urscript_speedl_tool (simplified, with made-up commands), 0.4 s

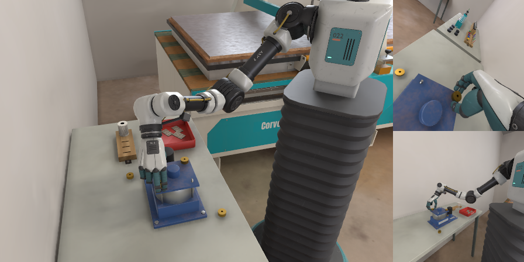R -109 612 691, 0 100 0, 14 0 -99, 25, tips 15 26 124, 23 67 126, 6 66 125, -10 40 66, -21 39 59. Base. Camera 754, 0 53 85, 100 1 0

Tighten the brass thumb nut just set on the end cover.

speedl(in_tool([-0.002, 0.001, -0.001, 0.02, -0.01, -0.76]), a=5)
rq_move(234)
set_thumb([0.003, 0.032, -0.009])
set_index([-0.002, -0.015, -0.007])
set_middle([0.000, -0.014, -0.007])
set_ring([0.000, 0.000, 0.000])
set_little([-0.002, 0.003, -0.004])
set_base([0.000, 0.000, 0.000])
